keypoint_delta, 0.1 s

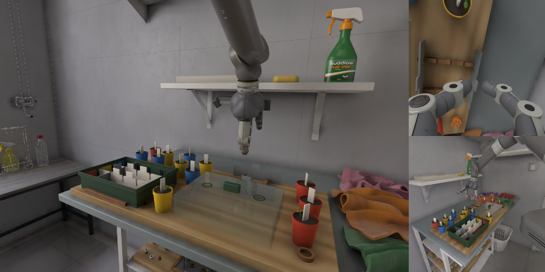R 137 151 640, 9 96 26, 31 -27 91, 14, tips 0 -20 175, 30 124 157, 0 17 178, -30 124 157. Base. Camera 294, 1 19 98, 100 -3 0

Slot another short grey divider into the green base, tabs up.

R532519505509498506513499495t500500500i500500500m500500500r500500500 B500500500
